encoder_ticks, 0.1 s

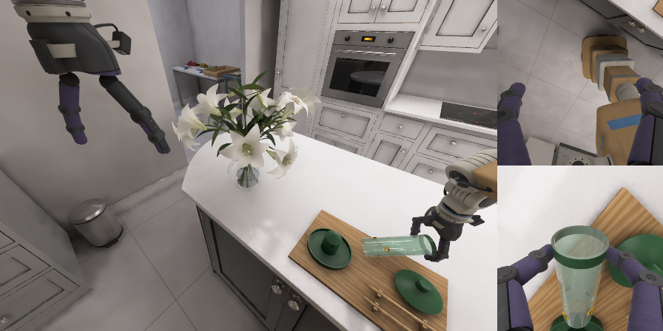R joints 91 27 -129 38 -65 26 -77, 497 -449 84, 0 -6 -100, -100 -8 0, 54, tips 0 -36 146, 0 34 147. L joints 166 19 -135 96 -84 67 -130, 312 265 479, 0 0 -100, 0 -100 0, 126, tips 0 75 146, 0 -74 147. Torso joints 651. Base. Camera 102 15 624, 78 15 -61, 19 -98 0
3086,2353,577,2486,1308,2349,1175,54,0,-36,146,0,34,147,3942,2261,511,3136,1091,2811,566,126,0,75,146,0,-74,147,651,0,0,2048

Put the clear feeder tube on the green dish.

3137,2377,615,2565,1261,2319,1195,39,0,-30,145,0,26,146,3942,2261,511,3136,1091,2811,566,126,0,75,146,0,-74,147,651,0,0,2048
